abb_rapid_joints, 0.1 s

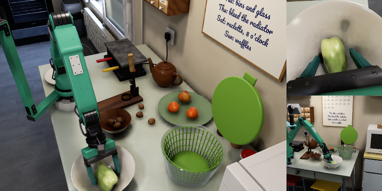R joints 43 33 111 9 170, 390 -368 39, 34 -32 -88, -57 -82 8, 87. Camera 706 -834 821, -28 74 -61, 94 35 0
MoveAbsJ [43.4,32.8,110.8,8.6,170.2], vmax, fine, tool0;
g_MoveTo 86.9;

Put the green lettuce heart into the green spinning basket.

MoveAbsJ [43.5,33.2,110.7,8.3,170.1], vmax, fine, tool0;
g_MoveTo 84.0;
